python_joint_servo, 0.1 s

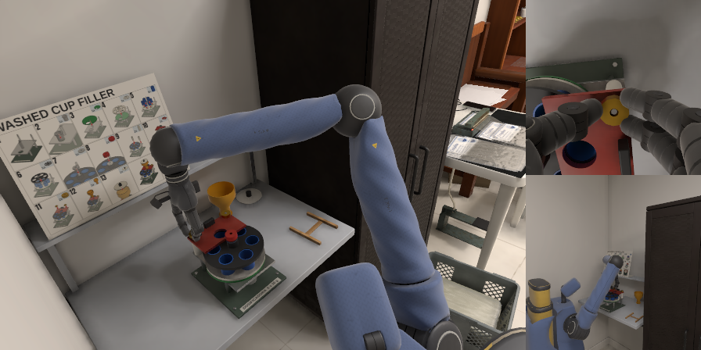R joints 150 10 -114 93 -78 57 168, 640 59 173, 0 -1 -100, 100 -4 0, 16, tips 0 -22 176, 15 16 177, -15 18 178. Torso joints 227. Base. Camera -143 290 838, 71 -45 -54, -58 -81 -10
arm.servo_j([2.615, 0.173, -1.997, 1.625, -1.360, 1.003, 2.935])
arm.gripper.move(0.016)
arm.move_thumb(0.000, -0.022, 0.176)
arm.move_index(0.015, 0.016, 0.177)
arm.move_middle(-0.015, 0.018, 0.178)
torso.move(0.227)
base.move(0.000, 0.000, 0.000)

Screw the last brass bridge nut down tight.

arm.servo_j([2.645, 0.162, -2.039, 1.626, -1.310, 1.033, 2.824])
arm.gripper.move(0.004)
arm.move_thumb(0.000, -0.023, 0.176)
arm.move_index(0.015, 0.017, 0.177)
arm.move_middle(-0.015, 0.019, 0.178)
